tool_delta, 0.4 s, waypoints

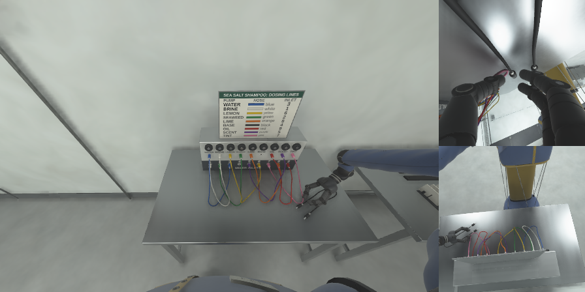R 542 852 431, -72 60 -35, 21 -29 -93, 26, tips 0 -25 176, 15 24 178, -15 24 178. Base. Camera 1745, 0 68 73, 100 1 0

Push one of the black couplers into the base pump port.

R506496519500500500500t500500500i500500500m500500499 B500500500
